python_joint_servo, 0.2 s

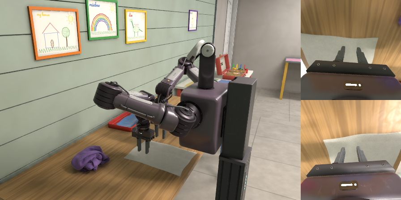R joints 117 32 -113 131 -69 12 97, 336 -97 846, 0 0 -100, -100 0 0, 36. L joints 116 32 -111 132 -71 11 98, 331 98 846, 0 0 -100, 100 0 0, 36. Torso joints 611. Base. Camera -282 1052 1486, 49 -82 -31, -86 -51 0
right.servo_j([2.044, 0.556, -1.973, 2.294, -1.204, 0.204, 1.695])
right.gripper.move(0.036)
left.servo_j([2.016, 0.567, -1.939, 2.308, -1.237, 0.193, 1.704])
left.gripper.move(0.036)
torso.move(0.611)
base.move(0.000, 0.000, 0.000)

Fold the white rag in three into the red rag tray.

right.servo_j([2.005, 0.552, -2.002, 2.285, -1.187, 0.151, 1.683])
left.servo_j([1.977, 0.549, -1.963, 2.294, -1.221, 0.144, 1.701])
